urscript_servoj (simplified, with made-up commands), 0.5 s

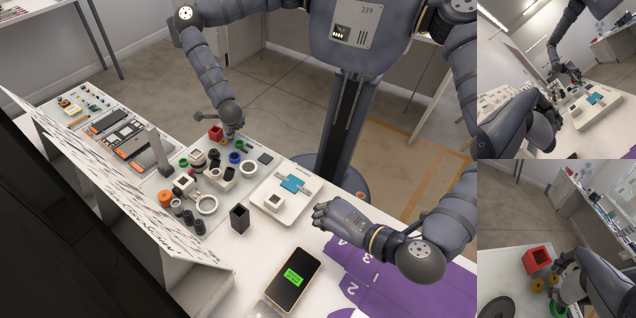R joints 80 42 -118 102 91 -91 -154, 372 -273 19, 0 0 -100, -81 -59 0, 28, tips 15 25 124, 24 69 125, 6 68 125, -10 40 66, -22 39 60. L joints 60 36 -61 55 131 -86 -95, 572 167 146, -11 -49 -87, 18 85 -50, 0, tips 21 -44 80, 18 -47 124, 6 -44 74, -10 -40 66, -22 -39 60. Torso joints 742. Base. Camera 942 232 754, -50 -42 -75, -59 80 -5
right: servoj([1.3924, 0.7321, -2.0605, 1.7882, 1.5831, -1.5855, -2.6847])
right: rq_move(179)
right: set_thumb([0.015, 0.025, 0.124])
right: set_index([0.024, 0.069, 0.125])
right: set_middle([0.006, 0.068, 0.125])
right: set_ring([-0.010, 0.040, 0.066])
right: set_little([-0.022, 0.039, 0.060])
left: servoj([1.0390, 0.6267, -1.0561, 0.9600, 2.2951, -1.4997, -1.6539])
left: rq_move(255)
left: set_thumb([0.021, -0.044, 0.080])
left: set_index([0.018, -0.047, 0.124])
left: set_middle([0.006, -0.044, 0.074])
left: set_ring([-0.010, -0.040, 0.066])
left: set_little([-0.022, -0.039, 0.060])
set_torso([0.742])
set_base([0.000, 0.000, 0.0000])

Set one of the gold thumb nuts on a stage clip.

right: servoj([1.3868, 0.7288, -2.0604, 1.7822, 1.5791, -1.5809, -2.6857])
right: rq_move(207)
right: set_thumb([0.015, 0.030, 0.124])
right: set_index([0.024, 0.061, 0.125])
right: set_middle([0.006, 0.065, 0.125])
right: set_ring([-0.010, 0.040, 0.067])
right: set_little([-0.021, 0.039, 0.059])
left: set_thumb([0.022, -0.045, 0.081])
left: set_index([0.017, -0.048, 0.125])
left: set_middle([0.006, -0.043, 0.074])
